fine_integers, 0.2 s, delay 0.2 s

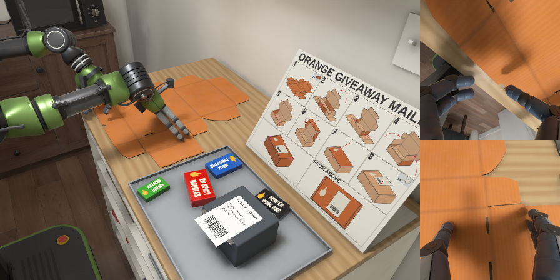R 575 -141 22, 50 -7 -87, -1 -100 7, 126, tips 0 -75 145, 12 74 147, -12 74 147. L 391 14 29, -5 -17 -98, 70 -71 9, 47, tips 0 33 130, 12 -32 130, -12 -32 130. Base. Camera 234 -932 624, 41 67 -62, 86 -51 1
57474,-14106,2206,29670,193,7903,12610,0,-7508,14548,1152,7367,14672,-1151,7367,14673,39132,1404,2900,27713,11328,-1716,4717,0,3275,12966,1152,-3153,13046,-1151,-3153,13046,0,0,0

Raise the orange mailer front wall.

57422,-14128,646,29647,204,7913,12610,0,-7483,14560,1151,7361,14675,-1152,7361,14675,39110,1375,2903,27714,11328,-1719,4744,0,3354,12971,1151,-3172,13047,-1152,-3172,13047,2,-12,-1
